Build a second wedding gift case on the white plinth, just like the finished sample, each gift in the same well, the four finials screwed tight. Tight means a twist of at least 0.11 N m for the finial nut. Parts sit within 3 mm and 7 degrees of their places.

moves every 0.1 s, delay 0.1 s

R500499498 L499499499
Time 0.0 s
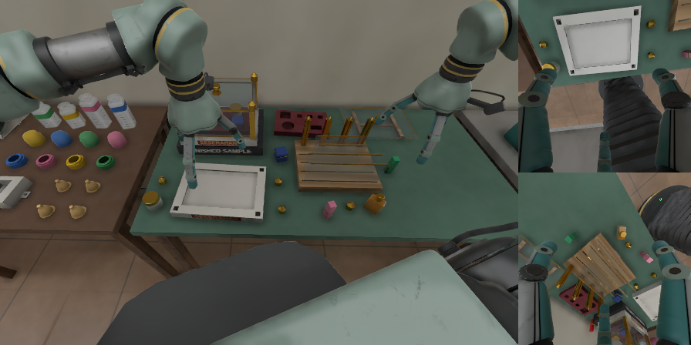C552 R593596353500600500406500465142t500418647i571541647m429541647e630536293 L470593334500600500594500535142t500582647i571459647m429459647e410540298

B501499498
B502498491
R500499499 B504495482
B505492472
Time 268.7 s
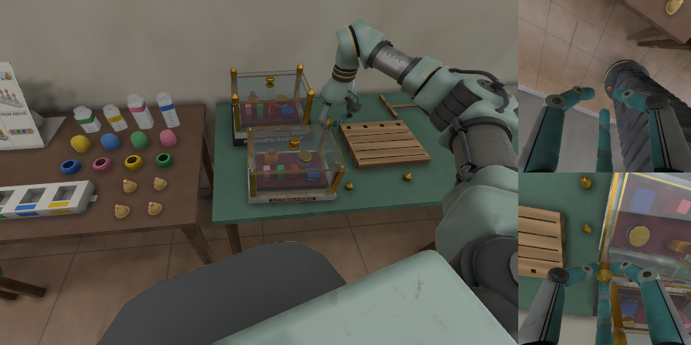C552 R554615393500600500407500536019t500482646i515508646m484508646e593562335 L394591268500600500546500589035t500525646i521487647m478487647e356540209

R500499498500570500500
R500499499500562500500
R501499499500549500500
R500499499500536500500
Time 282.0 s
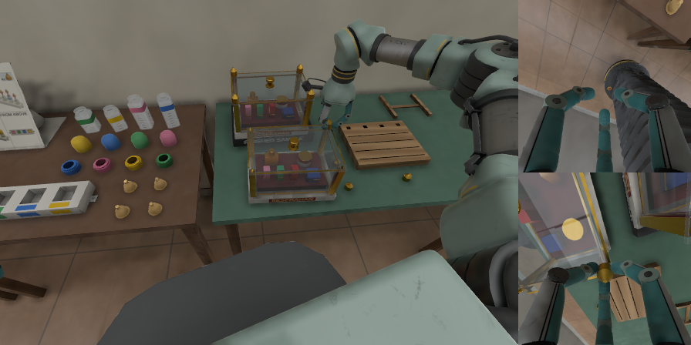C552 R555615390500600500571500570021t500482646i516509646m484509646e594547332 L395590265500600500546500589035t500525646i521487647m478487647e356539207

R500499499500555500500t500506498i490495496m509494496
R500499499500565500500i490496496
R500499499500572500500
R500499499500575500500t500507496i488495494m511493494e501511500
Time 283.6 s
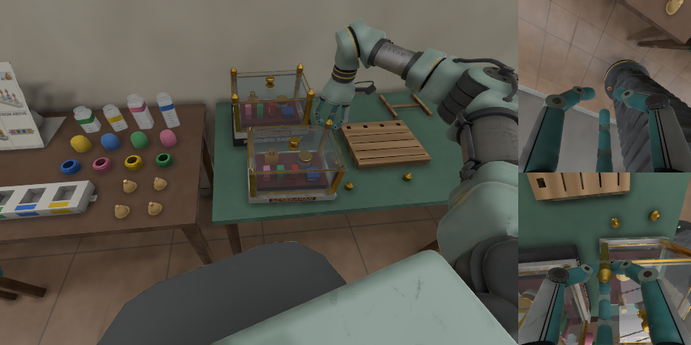C552 R554616393500600500442500418019t500483645i516509646m485509646e593557335 L394591268500600500546500589035t500525646i521487647m478487647e356540209

R500499499500577500500
R500499499500577500500i485494493m513491493
R500499498500577500500
R500499498500577500500
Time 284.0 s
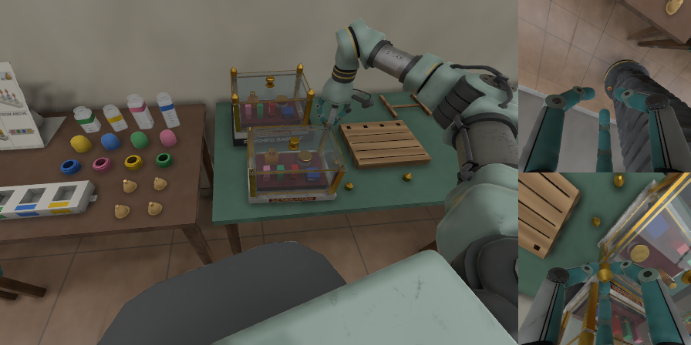C552 R554616394500600500401500487019t500483645i516509646m485509646e593560335 L394591268500600500546500589035t500525646i521487647m478487647e356540209

R500499498500577500500
R500499499500576500500
R500499499500570500500e495514500
R500499499500562500500
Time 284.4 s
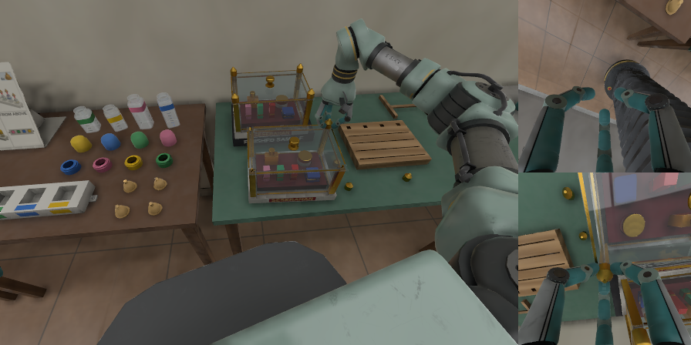C552 R554616393500600500423500564019t500482645i515509646m484508646e592564335 L394591268500600500546500589035t500525646i521487647m478487647e356540209

R500499499500549500500
R500499499500536500500
R500499498500522500500
hold
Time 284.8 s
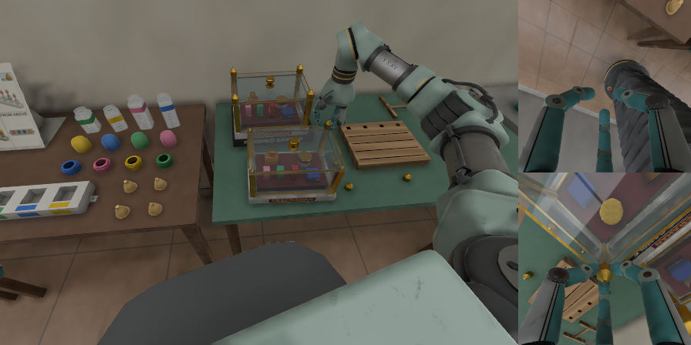C552 R555615390500600500472500596019t500483645i515509646m484508646e592567331 L395590265500600500546500589035t500525646i521487647m478487647e356539207

hold
Rt500509496i487493493m514492492
hold
hold
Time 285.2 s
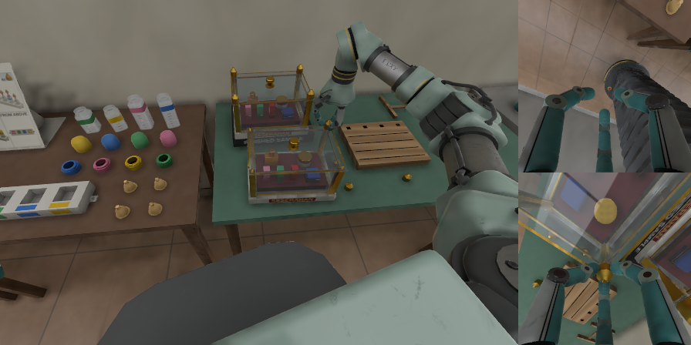C552 R555615390500600500481500598019t500482645i515509646m485508646e592567331 L395590265500600500546500589035t500525646i521487647m478487647e356539207

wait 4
Rt500505498i493496497m507496497
Rt500501500i499500500m501500500
Rt500498500i501501500m499501500
Rt500497500i502501500m498501500
R500499499t500496500i503502500m497501500
Rt500497500
Rt500499500i502501500
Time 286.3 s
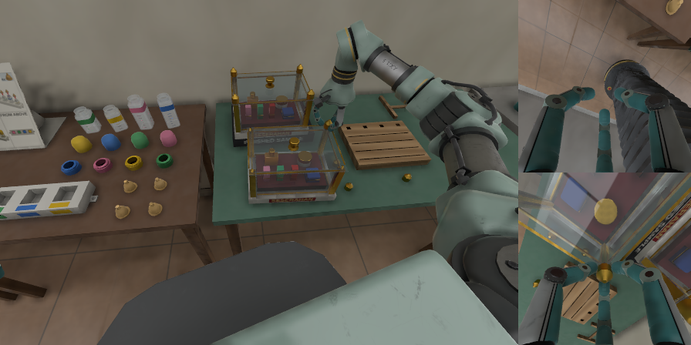C552 R555615390500600500481500598026t500479646i518511646m481510647e592567331 L395590265500600500546500589035t500525646i521487647m478487647e356539207

Rt500499500m498501500
R500499499500496500500t500499500i501501500m498502500
R500498499500490500500t500498500i502501500
R500498499500478500500
R501498499500466500500t500499501
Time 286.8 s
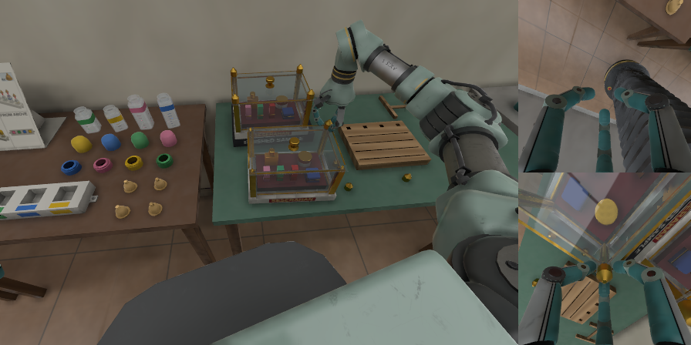C552 R555615390500600500478500598031t500477646i520512646m479511647e592567331 L395590265500600500546500589035t500525646i521487647m478487647e356539207

R501498499500452500500
R501499499500440500500
R501499499500431500500
R501499499500426500500
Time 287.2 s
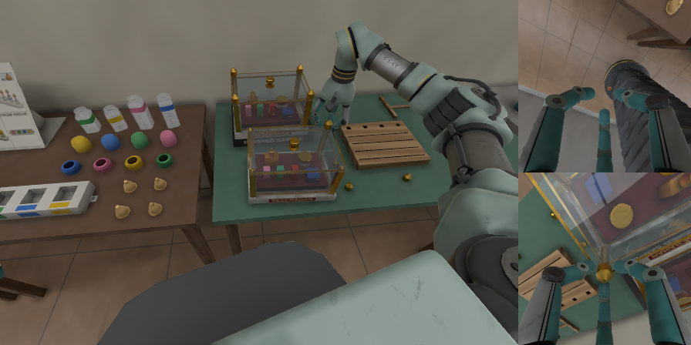C552 R555615390500600500438500579033t500476647i521512646m479512647e593565331 L395590265500600500546500589035t500525646i521487647m478487647e356539207

R501499499500424500500
R500499499500424500500
R500499499500423500500
R500499499500423500500
